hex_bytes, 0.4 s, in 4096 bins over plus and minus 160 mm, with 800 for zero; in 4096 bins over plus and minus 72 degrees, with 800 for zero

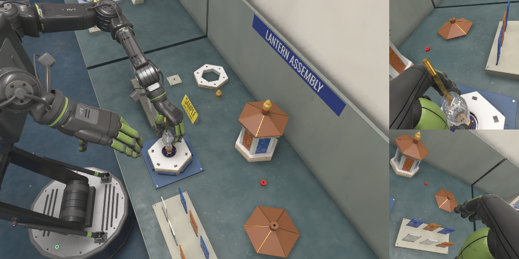R -184 530 361, 0 100 0, 100 0 10, 96, tips 15 -12 123, 21 106 124, 4 106 125, -13 107 122, -28 104 102. L -97 839 603, -16 93 -32, -90 -1 43, 41, tips 14 -19 124, 23 -75 126, 6 -75 126, -10 -40 62, -22 -40 57. Base. Camera 1731, 0 80 61, 100 0 0

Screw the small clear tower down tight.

8048007FF80080080000080080080080080080080080080080080080080080080080D80E8029378014BD93A8008008008008008008008008008007FB80D802808814800800800
